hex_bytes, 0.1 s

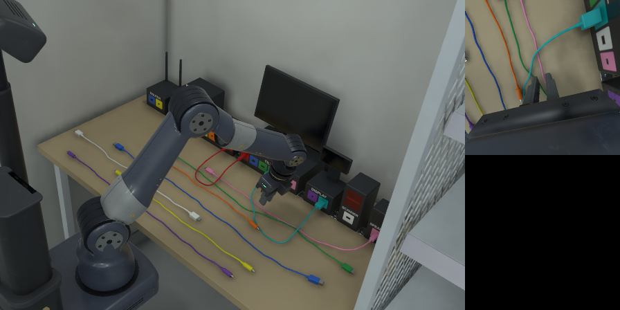R 185 1122 1241, -19 96 18, 71 0 71, 15. Base. Camera 1969, 5 61 79, 100 -8 0

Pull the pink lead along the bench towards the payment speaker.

80D8088817F27F783FDCC800800800
